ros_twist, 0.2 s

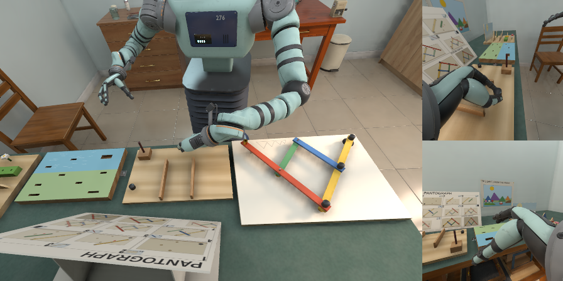R 358 -328 957, 61 55 -57, 79 -50 37, 81, tips 13 -10 103, 18 89 104, 3 90 105. L 490 -50 877, -46 -45 -76, -70 71 0, 4, tips 13 -28 104, 13 -53 105, 6 -37 53. Base. Camera 887 139 1380, -64 -15 -75, -16 99 -7

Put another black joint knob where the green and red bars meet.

right_twist: {linear: {x: 0.001, y: -0.002, z: -0.001}, angular: {x: 0.00, y: 0.00, z: 0.00}}
right_gripper: {position: 0.081}
right_thumb: {thumb_x: 0.000, thumb_y: 0.000, thumb_z: 0.000}
right_index: {index_x: 0.000, index_y: 0.000, index_z: 0.000}
right_middle: {middle_x: 0.000, middle_y: 0.000, middle_z: 0.000}
left_twist: {linear: {x: 0.022, y: 0.157, z: 0.052}, angular: {x: 0.01, y: 0.00, z: 0.57}}
left_gripper: {position: 0.000}
left_thumb: {thumb_x: 0.000, thumb_y: 0.000, thumb_z: 0.000}
left_index: {index_x: 0.000, index_y: 0.000, index_z: 0.000}
left_middle: {middle_x: 0.000, middle_y: 0.000, middle_z: 0.000}
cmd_vel: {linear: {x: 0.000, y: 0.000}, angular: {z: 0.00}}
